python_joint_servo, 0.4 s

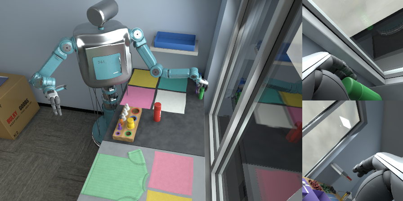R joints 14 50 2 122 26 -40 29, 558 -350 383, 74 7 -67, 66 6 74, 96, tips 15 -12 123, 21 106 124, 4 106 125. L joints 35 17 57 69 -36 -67 33, 367 696 82, 0 1 -100, 0 -100 -1, 47, tips 15 -15 125, 21 -78 125, 4 -78 126. Torso joints 357. Base. Camera 1444 -196 1193, -68 28 -68, 36 93 2
right.servo_j([0.250, 0.868, 0.041, 2.130, 0.451, -0.703, 0.500])
right.gripper.move(0.096)
right.move_thumb(0.015, -0.012, 0.123)
right.move_index(0.021, 0.106, 0.124)
right.move_middle(0.004, 0.106, 0.125)
left.servo_j([0.608, 0.301, 0.995, 1.203, -0.624, -1.166, 0.573])
left.gripper.move(0.047)
left.move_thumb(0.015, -0.015, 0.125)
left.move_index(0.021, -0.078, 0.125)
left.move_middle(0.004, -0.078, 0.126)
torso.move(0.357)
base.move(0.000, 0.000, 0.000)

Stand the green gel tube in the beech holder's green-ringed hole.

left.gripper.move(0.034)
left.move_thumb(0.015, -0.022, 0.125)
left.move_index(0.021, -0.070, 0.125)
left.move_middle(0.004, -0.070, 0.126)
